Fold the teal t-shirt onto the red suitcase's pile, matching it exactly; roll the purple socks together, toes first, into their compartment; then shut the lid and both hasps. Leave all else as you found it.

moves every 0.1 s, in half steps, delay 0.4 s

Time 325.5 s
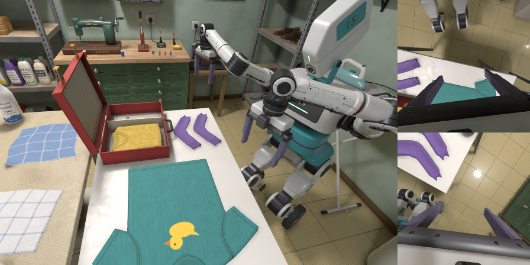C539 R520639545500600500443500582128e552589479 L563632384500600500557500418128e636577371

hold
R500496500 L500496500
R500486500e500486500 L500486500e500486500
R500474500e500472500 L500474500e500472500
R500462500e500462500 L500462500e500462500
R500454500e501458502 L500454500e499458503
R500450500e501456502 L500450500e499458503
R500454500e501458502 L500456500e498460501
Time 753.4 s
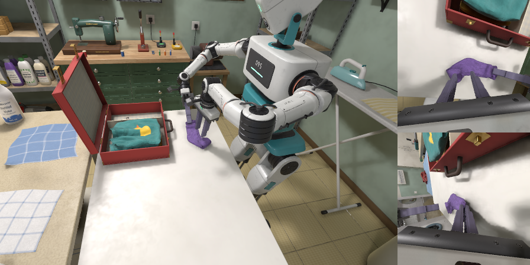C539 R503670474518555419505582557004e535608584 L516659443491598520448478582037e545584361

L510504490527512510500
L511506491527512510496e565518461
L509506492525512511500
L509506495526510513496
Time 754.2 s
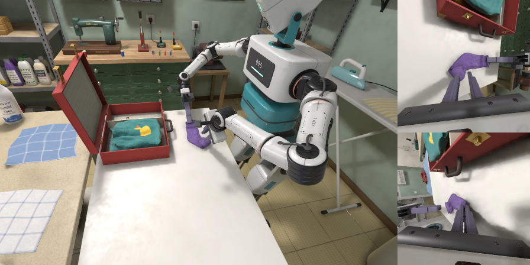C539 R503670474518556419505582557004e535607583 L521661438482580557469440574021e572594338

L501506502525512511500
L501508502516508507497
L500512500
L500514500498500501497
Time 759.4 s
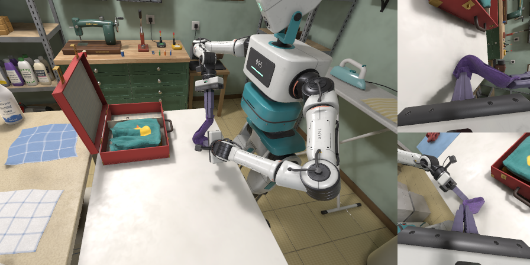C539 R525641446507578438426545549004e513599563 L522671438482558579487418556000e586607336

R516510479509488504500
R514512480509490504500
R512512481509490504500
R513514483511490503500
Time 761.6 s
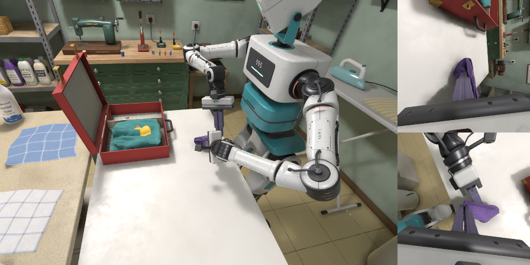C539 R537653430515594469409526533004e501595522 L522671438482558580487418556000e586607336

R499504503 L500492493
R500504500501500502500 L501490490
R500504500 L501490486
R500502500503498501500 L500488477
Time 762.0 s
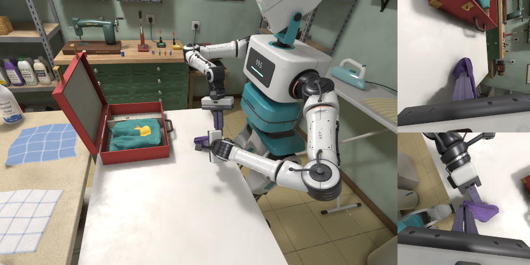C539 R536654431515594470409525534004e501595522 L522670438482558580487418556000e586606336

R502502499503498501500 L499488470
R502502496504498502500 L500486468
R502504496 L500486468
R501506497505500504500 L498486469
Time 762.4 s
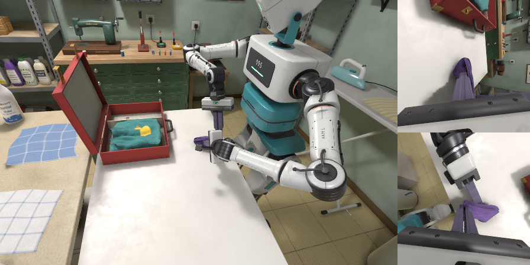C539 R536655431514595471409524534004e501595521 L522667435482558580487418556000e588605335

R501508497507498505500 L497484467
R504510495509498504500 L498482464
R504512495509498504500 L497482463
R503514494510498506500 L498482464
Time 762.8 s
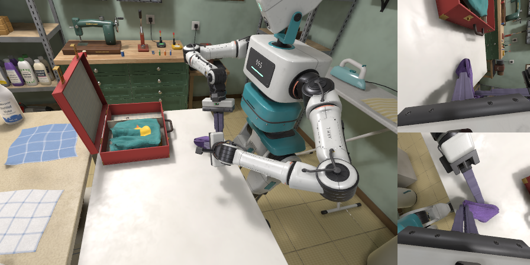C539 R537656430513595473408522533004e501595519 L522664428482558580487418556000e592603333

R503514494510498506500 L495480464
R505514493507498505500 L496482465
R504514495507498505500 L497484467
R502516496509498504500 L497484471
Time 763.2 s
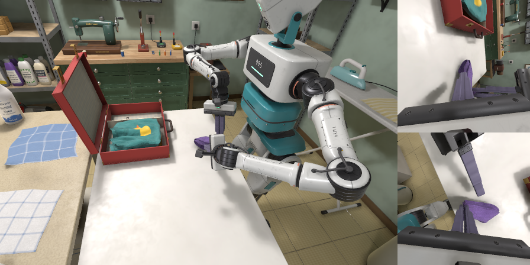C539 R537658429511597480407517533004e502594513 L522660420482558579487418556000e597600332

R502514496509498504500 L497486474
R502514496508500507500 L496486477
R502514499508500507500 L498488480
R501514497508500507500 L499488482
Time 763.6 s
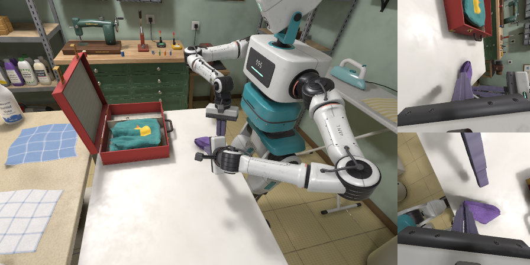C539 R538661428507599487406511533004e503594507 L521656413482558580487418556000e600597331

R501514497508500507500 L499490482
R502514499508500507500 L497490483
R500514500507498505500 L498490485
R500516500507500505500 L498492488
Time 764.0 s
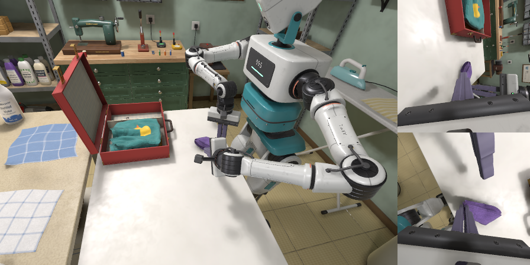C539 R539664427503600493406505533004e504593501 L521654408482558580487418556000e602596330

R500516500508500507500 L498492488
R500514500507500508500 L499492489
R500512500507500508500 L500494493
R498508501 L501498497
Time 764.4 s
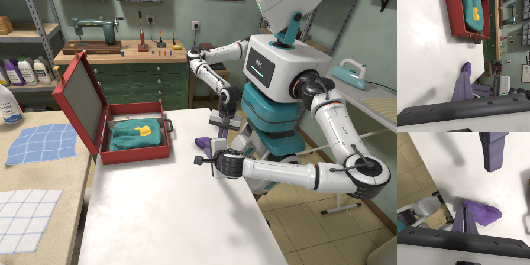C539 R539668427499600499406499533004e506593495 L520651404482558579487418556000e603595330

hold
hold
L500500500
hold
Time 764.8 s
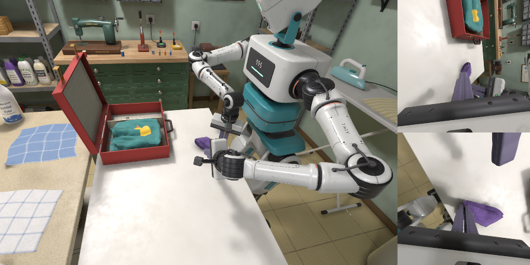C539 R539671427494600505406493533004e508594491 L520650402482558580487418556000e603594330

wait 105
R503500501500500500510
R506502499500500500512
R508502498
R507500496500500500520
R507498496e505492488
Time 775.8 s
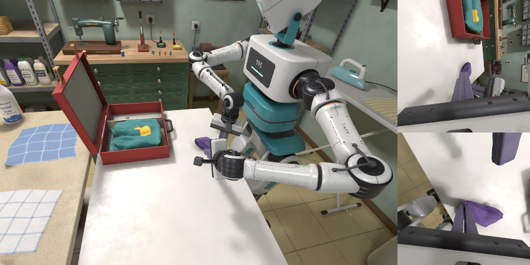C539 R539671427494600505406493533004e508594490 L520650402482558580487418556000e603594330

R508498498500500500508
R508500498
R510500497
R511498496
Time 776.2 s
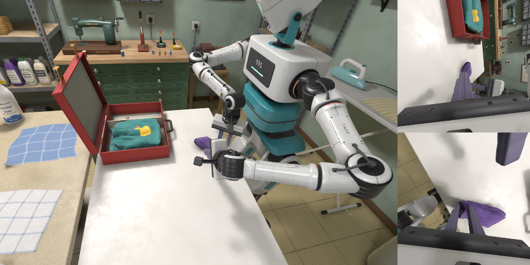C539 R540671427494600505406493533024e509594489 L520650402482558580487418556000e603594330

R513498495
R513496495
R513492495500500500503
R512486493
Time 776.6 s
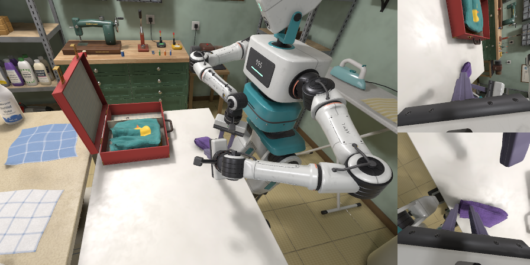C539 R542671426494600505406493533032e509593488 L520650402482558580487418556000e603594330

R509480495500500500504
R502474499
R495472503500502500509
R479480512500510500500
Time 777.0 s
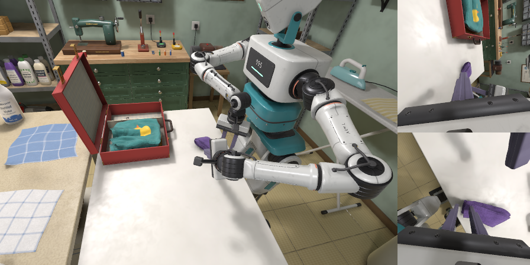C539 R545669425494600505406493533032e510593486 L520650402482558580487418556000e603594330

R465488520499520498509
R460494523496524498500
R458494524496526498508
R458494524496526498500
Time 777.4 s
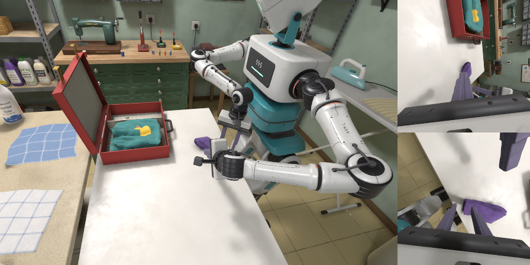C539 R545664425494600505406493534045e510591486 L520650402482558580487418556000e603594330

R458494524496526498509
R458496524496526498500
R458494524496524498509
R458494524496524498500
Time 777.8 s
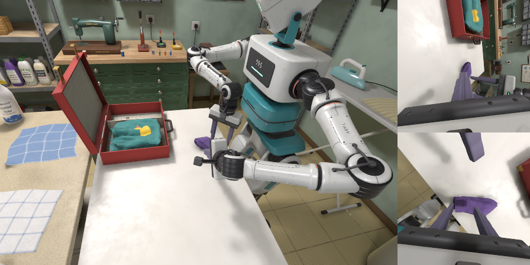C539 R536662430497600503414496551062e506590494 L520650402482558580487418556000e603594330

R462494522497524499500
R476498514499514498500
hold
R500500500
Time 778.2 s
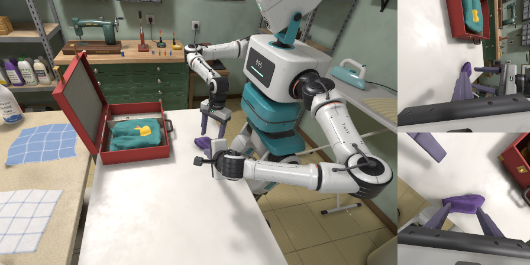C539 R527661435499600500426499567080e503591505 L520650402482558580487418556000e603594330

hold
hold
hold
R499512503500496500500
